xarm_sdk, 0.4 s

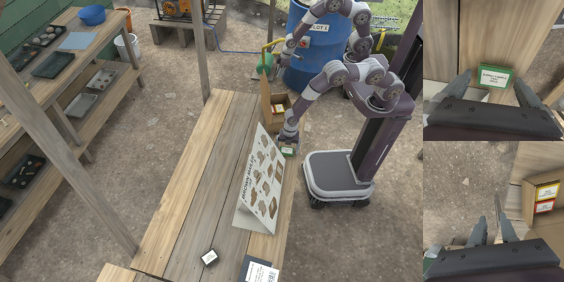R 476 -220 138, 20 0 -98, -1 100 0, 30. L 501 280 28, 2 10 -99, -97 23 1, 94. Base. Camera 800 1260 1288, 6 -65 -76, -100 0 -8
right.set_servo_cartesian([475.7, -219.9, 137.8, -179.7, 11.8, -179.5])
right.set_gripper_position(274)
left.set_servo_cartesian([500.5, 279.9, 28.2, 179.6, 5.8, -103.4])
left.set_gripper_position(849)
base.move(0.0, 0.0, 0.0)

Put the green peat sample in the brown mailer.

right.set_servo_cartesian([475.3, -220.3, 137.9, -179.7, 11.8, -179.5])
left.set_servo_cartesian([500.0, 280.8, 16.6, 179.8, 5.9, -103.4])
base.move(-0.1, 0.0, 0.0)
